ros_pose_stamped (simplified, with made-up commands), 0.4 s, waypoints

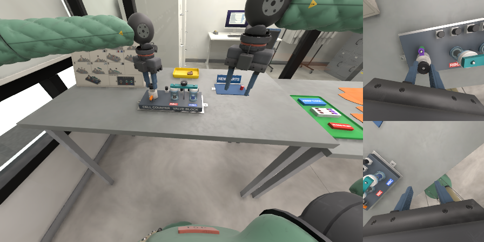R 477 -266 1022, 0 0 -100, -70 -71 0, 56. L 677 32 958, 0 0 -100, -61 -79 0, 28. Camera 142 -16 1228, 71 -12 -69, -17 -99 0
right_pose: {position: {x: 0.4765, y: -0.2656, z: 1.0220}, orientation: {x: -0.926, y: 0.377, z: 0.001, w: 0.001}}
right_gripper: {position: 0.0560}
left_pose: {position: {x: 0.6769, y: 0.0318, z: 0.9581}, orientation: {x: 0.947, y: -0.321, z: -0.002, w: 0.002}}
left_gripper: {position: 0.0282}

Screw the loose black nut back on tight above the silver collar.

right_pose: {position: {x: 0.4769, y: -0.2661, z: 1.0223}, orientation: {x: -0.926, y: 0.378, z: 0.001, w: 0.001}}
left_pose: {position: {x: 0.6775, y: 0.0301, z: 0.9590}, orientation: {x: 0.914, y: -0.406, z: -0.001, w: 0.001}}
left_gripper: {position: 0.0432}
